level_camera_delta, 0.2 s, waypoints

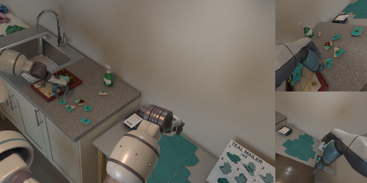R 208 931 758, 0 100 0, 72 0 70, 119, tips 21 -14 152, 30 130 154, 6 130 155. L -385 1310 1381, 0 100 -1, -88 0 -47, 14, tips 21 -33 154, 23 -82 155, 9 -54 93. Base. Camera 2286, 6 66 74, 100 -10 0

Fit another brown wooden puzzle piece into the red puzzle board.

R500500500500500500500t500500500i500500500m500500500 L504517490500501500501t500500500i499500500m500500500 B500500500
